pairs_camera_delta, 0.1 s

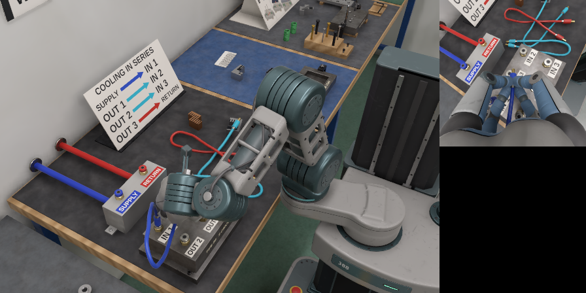R -91 125 1090, -10 14 98, 65 76 -4, 8, tips 0 -11 155, 11 0 155, 0 16 157, -16 0 157. Base. Camera 1833, 0 -73 -69

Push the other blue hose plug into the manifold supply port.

position x=+0 y=+0 z=+0 grip=-8 thumb thumb_x=+0 thumb_y=+2 thumb_z=-1 index index_x=-3 index_y=+0 index_z=-2 middle middle_x=+0 middle_y=-8 middle_z=-4 ring ring_x=+9 ring_y=+0 ring_z=-4 | base forward=+0 left=+0 turn_left=+0.0
